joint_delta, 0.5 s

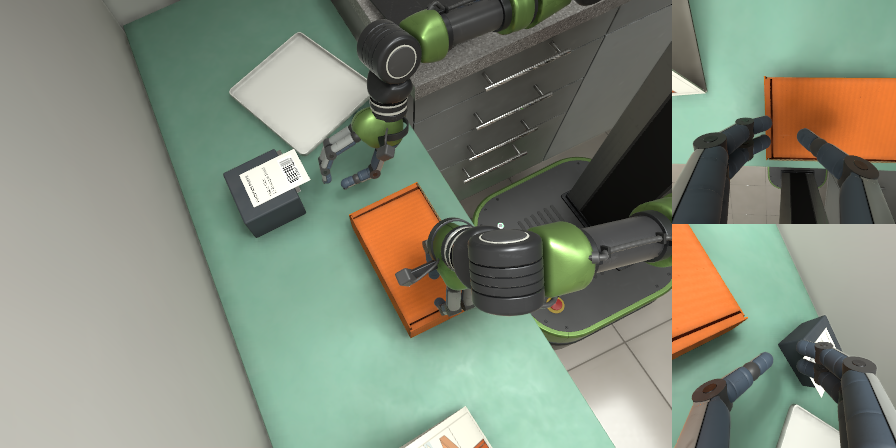R joints -1 -2 100 18 -85 15, 580 -170 901, 77 8 -63, 60 -40 69, 25, tips 0 -21 145, 12 22 146, -12 21 146. L joints -9 8 99 37 -95 98, 527 88 926, 13 3 -99, -9 -99 -4, 28, tips 0 23 145, 12 -22 147, -12 -22 147. Torso joints 713. Base. Camera 669 244 1656, -6 -40 -91, -90 42 -13

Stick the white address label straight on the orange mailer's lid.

R523436471380747358499t500499500i500498500m500499500 L548574409530466544504t500502500i500498500m500498500 B500500500
